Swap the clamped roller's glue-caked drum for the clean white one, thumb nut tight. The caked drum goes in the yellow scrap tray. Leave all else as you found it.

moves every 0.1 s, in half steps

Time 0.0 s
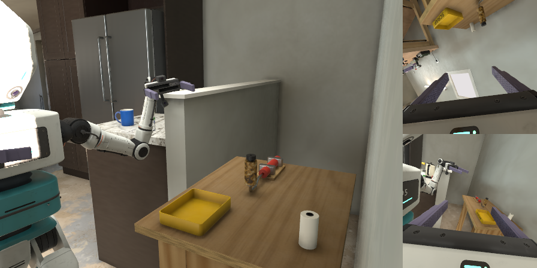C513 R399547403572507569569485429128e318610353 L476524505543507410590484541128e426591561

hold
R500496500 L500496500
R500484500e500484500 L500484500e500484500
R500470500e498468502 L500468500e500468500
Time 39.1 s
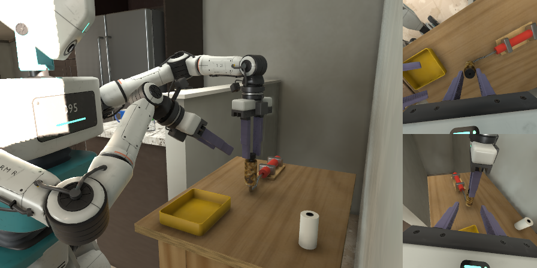C513 R514559446568558544555500416064e451557353 L536571460500600500583500555038e481503511

L500502500500608500500
L500498500500610500500
L500500500500610502500
L500500500500610502500
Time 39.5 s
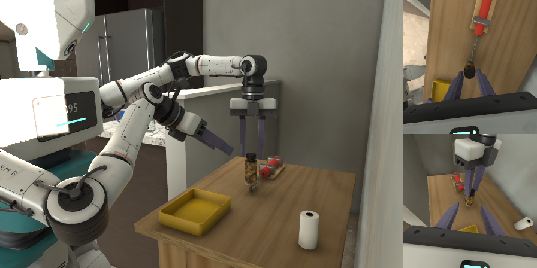C513 R514559446568558544555500416064e451557353 L536571460500600500597500477038e481503511

L500500500500610500500
L500500500500608500500e498494500
L500500500500608500500
L500498500500610500500
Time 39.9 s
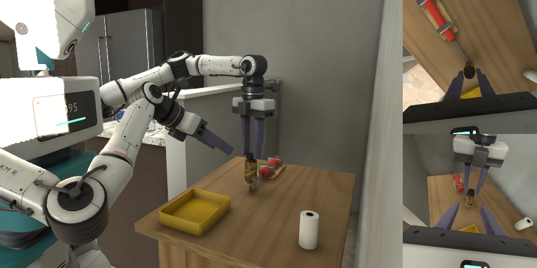C513 R514559446568558544555500416064e451557353 L536571460500600500549500413038e481502511

L500502500500610500500
L500500500500604500462e498496498
L500500500500574500500
L500498500500534500500
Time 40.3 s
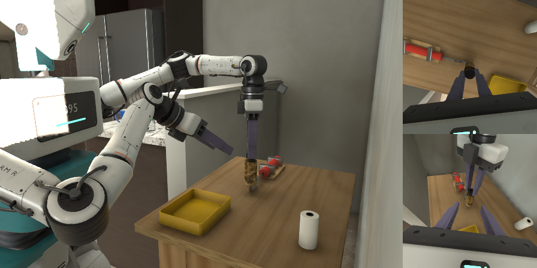C513 R514559446568558544555500416064e451557353 L536571460500600500488500401029e481502511

L500500500500474500500
L500500500500420500500
L500500498500394500500
L500500498500390500500
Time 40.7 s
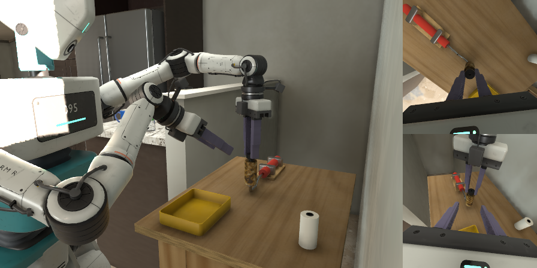C513 R514559446568558544555500416064e451557353 L536571460500600500535500406028e481500510

L500500498500390500500e496488496
L500500498500390500500
L500500498500390500500
L500500498500392500500
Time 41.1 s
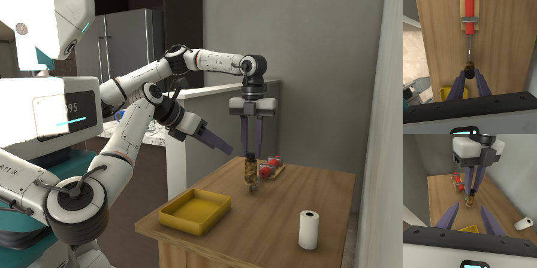C513 R514559446568558544555500416064e451557353 L536571460500600500596500472028e480497509

L500500498500392500500e497490494
L500500498500390500500
L500500498500390500500e500498498
L502500498500390500500e502504500
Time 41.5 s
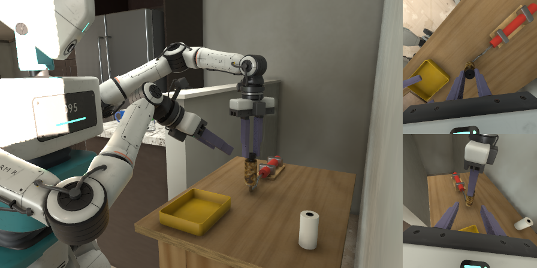C513 R514559446568558544555500416064e451557353 L536571460500600501591500542028e479495508

L502500498500390500500e500504500
L502500498500390500500e500502500
L502500498500392500500e500502502
L502500498500392498500e500500502
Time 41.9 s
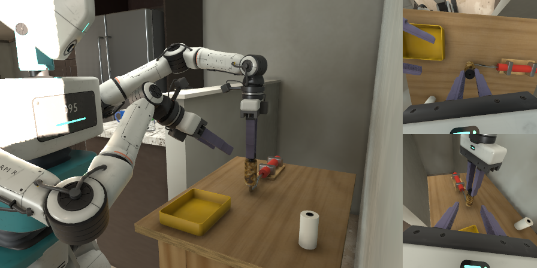C513 R514559446568558544555500416064e451557353 L536570460499600500531500595028e479495508

L502500498500390498500e500500502
L502500498500390498500e500500500
L502500498500390498500e500500500
L502500498500390500500e500500500
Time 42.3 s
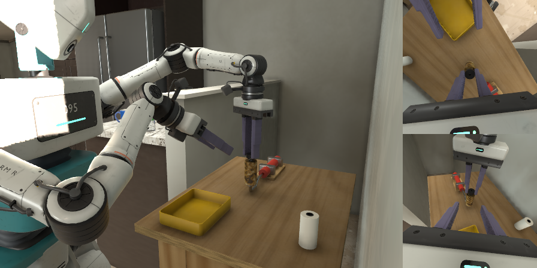C513 R514559446568558544555500416064e451557353 L536570460500600500443500582028e479495508

L502500500500390500500e500500500
L502500500500390498500e500500500
L502500500500390500500e500500500
L502500500500392500500e500500498
